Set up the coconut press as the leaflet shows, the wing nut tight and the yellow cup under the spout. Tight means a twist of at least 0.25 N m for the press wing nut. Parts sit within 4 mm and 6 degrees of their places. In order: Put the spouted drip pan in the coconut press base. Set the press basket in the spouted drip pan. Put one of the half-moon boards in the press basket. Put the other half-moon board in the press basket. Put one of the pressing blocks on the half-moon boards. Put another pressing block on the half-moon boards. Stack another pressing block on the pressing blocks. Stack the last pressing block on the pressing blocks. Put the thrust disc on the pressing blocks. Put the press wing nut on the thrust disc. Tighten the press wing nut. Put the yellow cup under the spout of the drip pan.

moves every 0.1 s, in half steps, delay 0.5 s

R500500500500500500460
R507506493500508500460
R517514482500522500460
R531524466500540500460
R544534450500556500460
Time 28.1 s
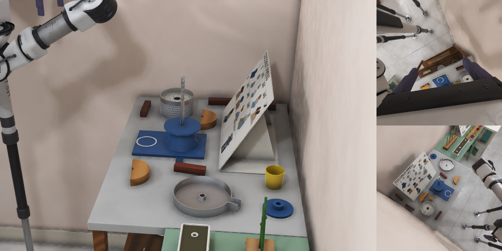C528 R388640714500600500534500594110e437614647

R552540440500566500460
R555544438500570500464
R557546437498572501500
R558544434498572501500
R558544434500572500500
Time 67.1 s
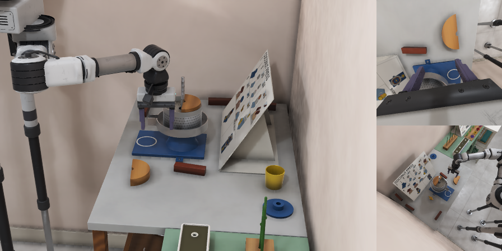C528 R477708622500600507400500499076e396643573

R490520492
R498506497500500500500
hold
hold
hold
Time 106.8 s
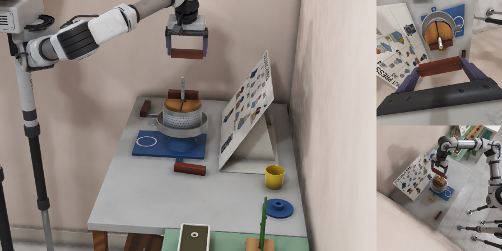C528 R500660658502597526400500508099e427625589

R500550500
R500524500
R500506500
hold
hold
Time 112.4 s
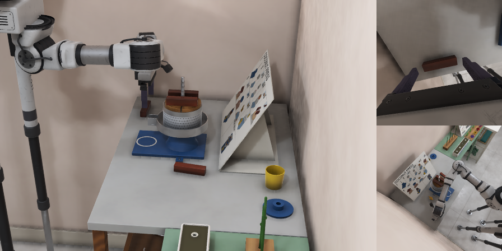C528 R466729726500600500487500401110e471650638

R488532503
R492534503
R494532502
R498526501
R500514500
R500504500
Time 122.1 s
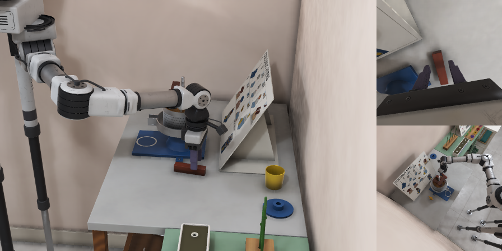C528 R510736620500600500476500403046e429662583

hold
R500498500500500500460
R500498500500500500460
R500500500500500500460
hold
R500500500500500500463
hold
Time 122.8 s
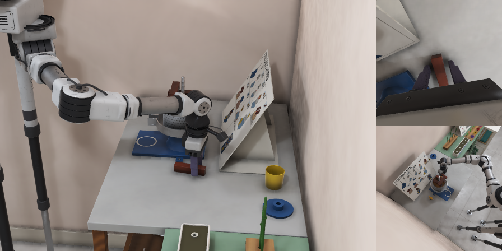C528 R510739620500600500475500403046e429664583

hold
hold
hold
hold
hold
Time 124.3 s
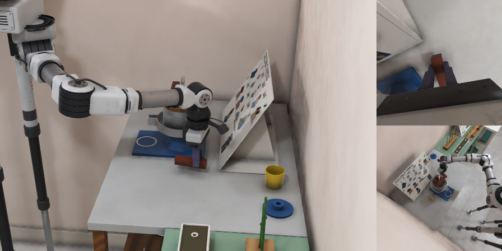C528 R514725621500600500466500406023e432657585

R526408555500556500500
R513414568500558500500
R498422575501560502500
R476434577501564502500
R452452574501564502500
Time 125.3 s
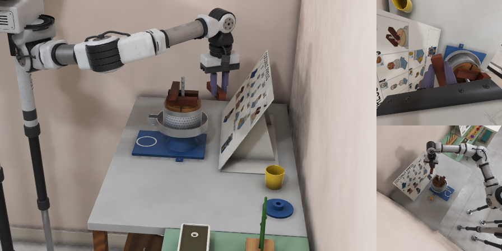C528 R524681647499600499403499477023e447632602

R493504500
hold
hold
hold
hold
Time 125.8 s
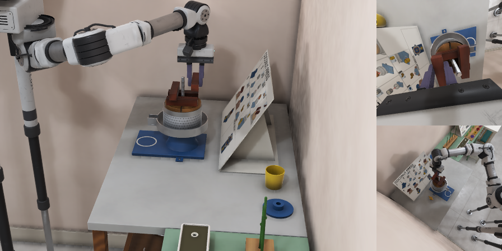C528 R507682654500600500400500509023e439629596

hold
R496512500502500499500
R491526501
R490530499503500501500
R493526500
R496522500
R498520501
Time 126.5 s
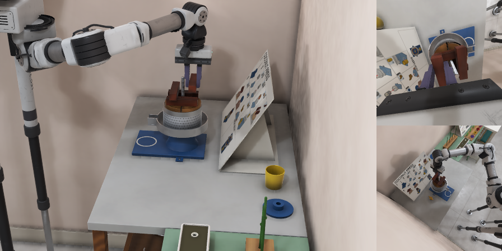C528 R506683654499600500400499509023e439630595

R500512500
hold
hold
R500506500500500500511
hold
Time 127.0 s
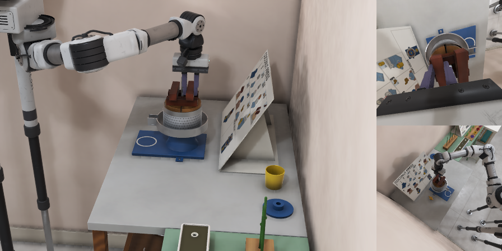C528 R505690654499600501400499509023e438633594

hold
R500504500
hold
hold
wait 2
R500468500500498500520
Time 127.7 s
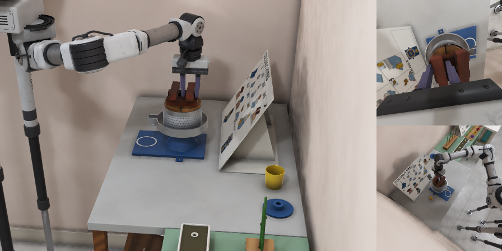C528 R505691654499600501400499509034e438633594

R502438499e497478507
R505428492496490500500e500474512
R513440480491480501500
R531484456488474500500
R548530434487472499500
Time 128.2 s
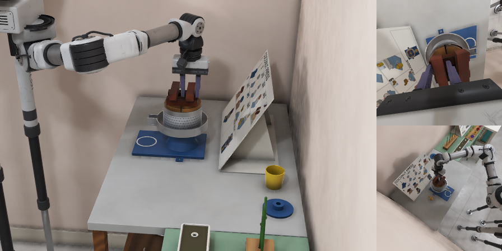C528 R505686654499600501400499508034e438632594

R556554421486470497500
R558556420485470495500
R558554420485470495500
R558552420485470495500
R558554420484470494500
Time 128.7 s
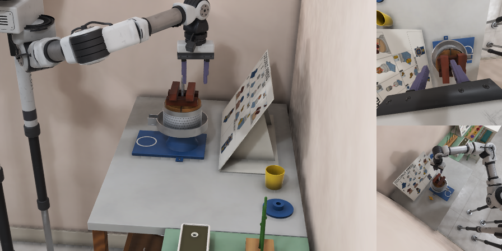C528 R511680645500600493400499490054e439629596

R561554421486470493500
R559552422486470493500
R559552422486470490500
R559552422486468490500
R561552421486468490500
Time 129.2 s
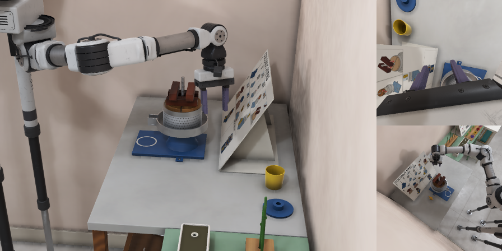C528 R527695624506598481407499463054e442636595

R562552422488470489500
R560552423490470488500
R560552423490470488500
R561552425490470488500
R559548429490470488500
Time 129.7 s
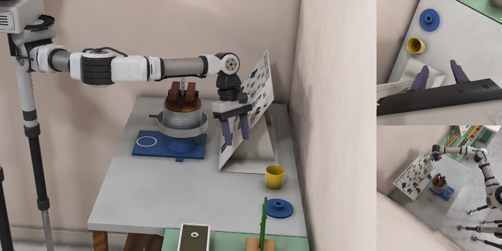C528 R544711601521594474424499435054e444645595

R555544434491472487500
R542534447492480488500
R528524465495486492500
R515512483
hold
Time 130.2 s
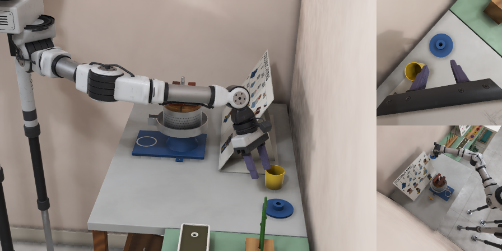C528 R559724583536590474442499418054e448658598

hold
hold
hold
hold
hold
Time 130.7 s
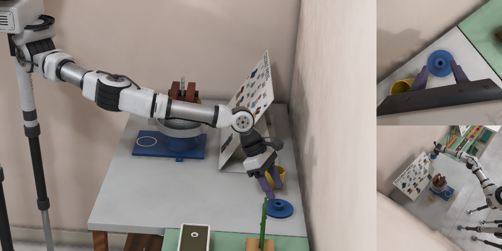C528 R565730575543587476452500412054e452664602

R502512499
R503524498
R505534497
R508538495
R511532495
R509524496
R505512497
hold
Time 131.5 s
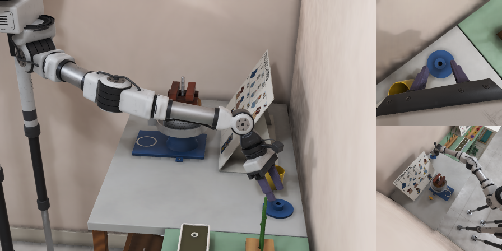C528 R566734574543587476452500412054e453667603

hold
hold
R500500500500500500460
R500500500500500500460
R500500500500500500460
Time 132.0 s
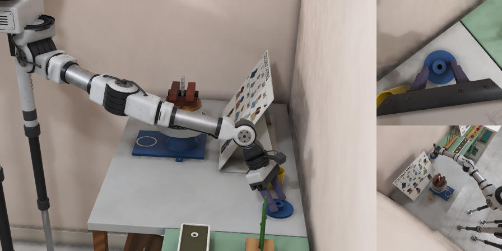C528 R568740573543587476452500412054e456671608

hold
R500500500500500500460
hold
hold
hold
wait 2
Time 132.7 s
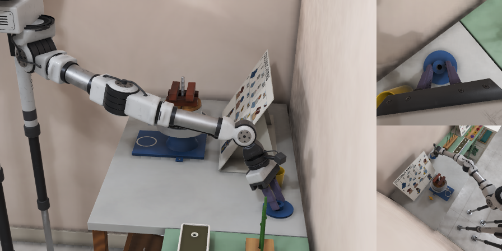C528 R568740573543587476452500412030e456670608

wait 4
R500480500
R498458504
R482438524502502499500
R460432545502508499500
R444436560500510500500
R437442569501510502500
R435446573501512502500
R435446573501514502500
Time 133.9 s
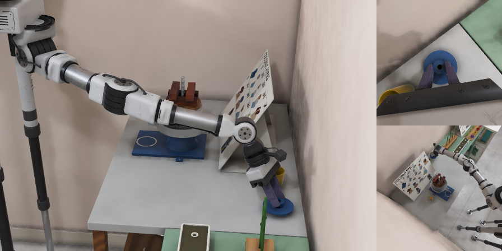C528 R567734574543587476452500412029e453666603

R435444573499512503500
R438442573499512503500
R442442576501510502500
R444442579501510502500
R447440580501508502500
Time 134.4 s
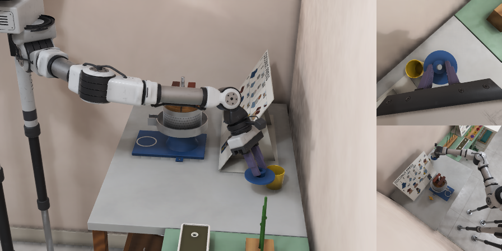C528 R552717591541587471443500418029e439650590

R450438582501506502500
R454440584
R458438586500504500500
R462438589e516482518
R465438589e524498518
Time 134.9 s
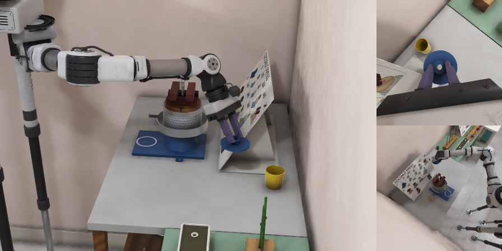C528 R534700613537587467435499424029e434636589

R465438587
R464436588
R463436590
R465440589
R467458590501502502500
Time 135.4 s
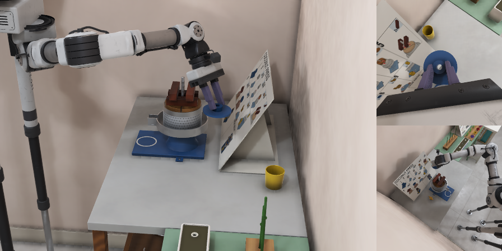C528 R524685633536587466432499426029e436629594

R471478588501506502500
R479498571500506500500
R487512546500504500500
R494510520
R499502506500502500500
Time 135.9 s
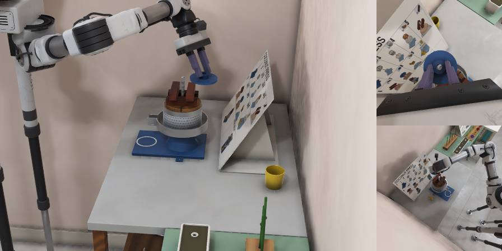C528 R513669659535587466432499427029e443620604

hold
hold
hold
R500498500
hold
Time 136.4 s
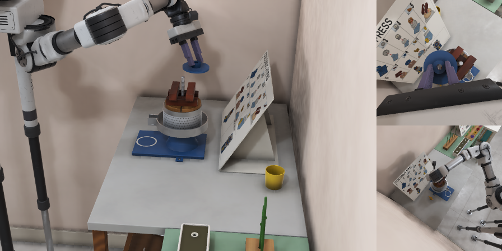C528 R510670670534587464429498429029e448618611

hold
R488498489
R473498477499500498500
R461498466
R458500460499500498500
R464502466
R475506476
R488506489
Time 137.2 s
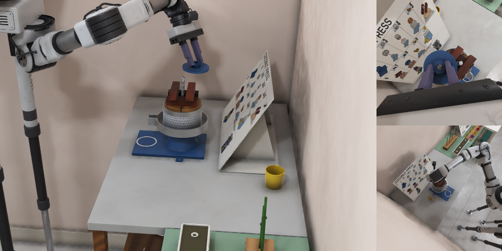C528 R509670668534587464429499429029e446618609

R496506498
R497506499
R500508500
R500510500
R500512500
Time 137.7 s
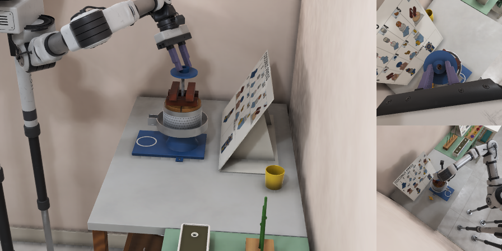C528 R500671660535586464429499429029e438618601

R500508500
hold
R498498501
hold
R500500500e504506500
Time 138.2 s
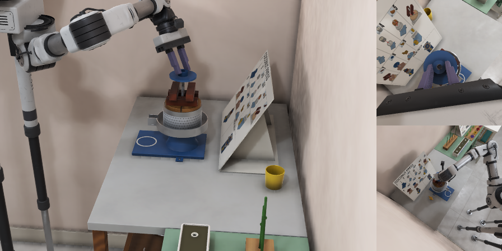C528 R500674660535586464429499429029e439619601

R500512500
R500524500
R500528500
R498526501
R497520499
R499514498
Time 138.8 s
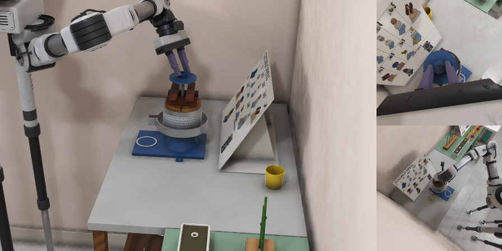C528 R500675660535586464429499429029e439621600

R500508500
hold
hold
R498504501500500500517
hold
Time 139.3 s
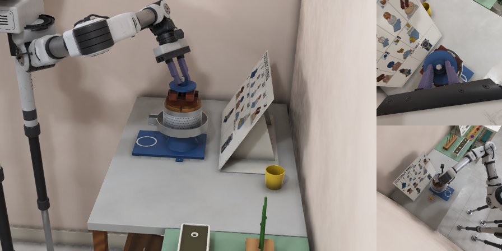C528 R499682660535586464429499429029e441623600

hold
hold
hold
hold
hold
hold
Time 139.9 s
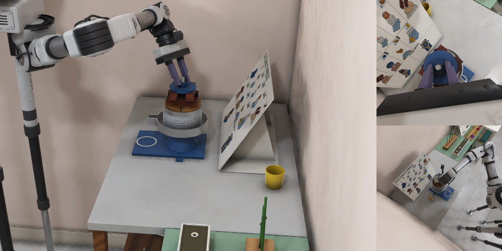C528 R499683660536586464429499429029e441623600

R500482500500500500504
R498466504
R481474522
R463492543
R451518560
R448538567501498502500
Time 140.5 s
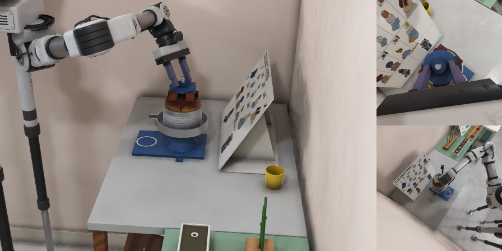C528 R499683660535586464429499429050e440623600

R455554567503490505500
R468566566506482506500
R483578563508476509500
R495582558509472511500
R506584553508470512500
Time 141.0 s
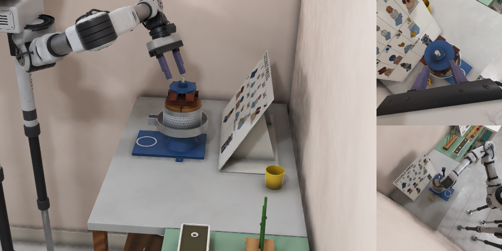C528 R491681670536586464430500429050e446620607

R514582548508468512500
R528578539508468512500
R539572532506470510500
R551564524506470510500
R557556515506472510500
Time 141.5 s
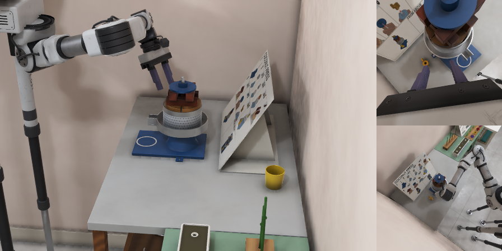C528 R485701687535591476445499416050e456632614

R549540506504480507500
R536524501502488503500
R521510499501494502500
hold
hold
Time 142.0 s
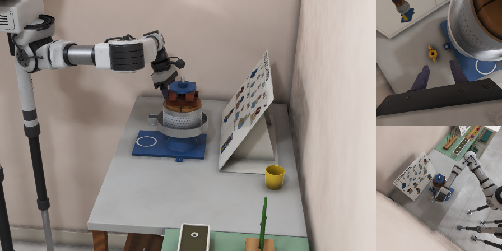C528 R496722697528596492474500404050e461645616

hold
hold
hold
hold
R497518502
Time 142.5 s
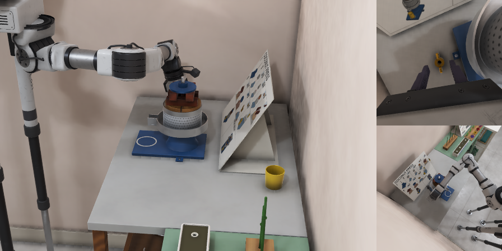C528 R501726697527596495479500402050e462648616

R493538504
R498548504
R504548502
R507542500
R509536496
R506520498
hold
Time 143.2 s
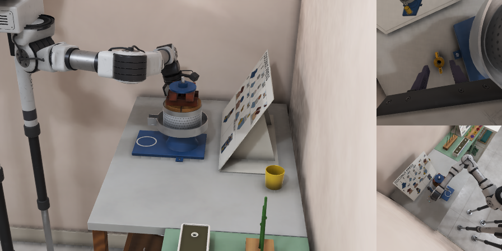C528 R500732698527596494479500402050e463651617

R500500500
hold
R500500500500500500460
R500500500500500500460
R500500500500500500460
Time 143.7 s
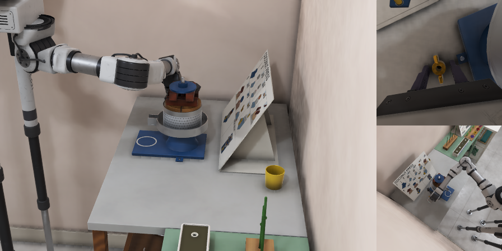C528 R502740698527596495479500402050e463656618

hold
R500500500500500500460
R500500500500500500469
hold
hold
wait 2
